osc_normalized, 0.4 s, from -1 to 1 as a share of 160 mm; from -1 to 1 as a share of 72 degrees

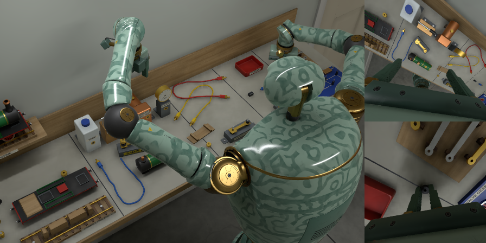R 537 -420 14, -1 0 -100, -68 -73 1, 18. L 505 283 317, 0 0 -100, 35 -94 0, 110. Base. Camera -502 758 1380, 55 -37 -75, -53 -85 2

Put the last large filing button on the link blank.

[-0.002, 0.005, 0.149, 0.000, 0.000, 0.000, 0.99, 0.000, 0.000, 0.000, 0.000, 0.000, 0.000, -1.00, 0.000, 0.000, 0.000]
